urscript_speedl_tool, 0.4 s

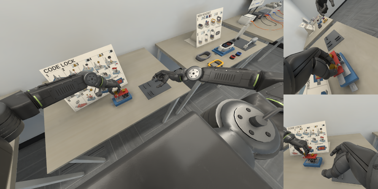R 79 430 377, -71 64 -28, -36 0 93, 32, tips 12 8 104, 12 70 105, 5 37 62, -8 34 55, -18 33 50. L -165 514 368, 0 100 0, -81 0 -58, 13, tips 14 -25 104, 20 -51 105, 5 -52 105, -9 -36 47, -18 -35 43. Base. Camera 623, 0 83 56, 100 0 0

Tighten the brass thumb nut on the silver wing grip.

speedl(in_tool([0.000, 0.000, 0.000, 0.00, 0.00, 0.00]), a=5) # right
rq_move(152) # right
set_thumb([0.000, 0.000, 0.000]) # right
set_index([0.000, 0.000, 0.000]) # right
set_middle([0.000, 0.000, 0.000]) # right
set_ring([0.000, 0.000, 0.000]) # right
set_little([0.000, 0.000, 0.000]) # right
speedl(in_tool([0.002, 0.000, 0.001, 0.00, 0.00, 0.00]), a=5) # left
rq_move(195) # left
set_thumb([0.007, 0.036, 0.009]) # left
set_index([0.003, -0.025, 0.006]) # left
set_middle([-0.002, -0.022, 0.006]) # left
set_ring([0.000, 0.000, 0.000]) # left
set_little([0.000, 0.000, 0.000]) # left
set_base([0.000, 0.000, 0.000])
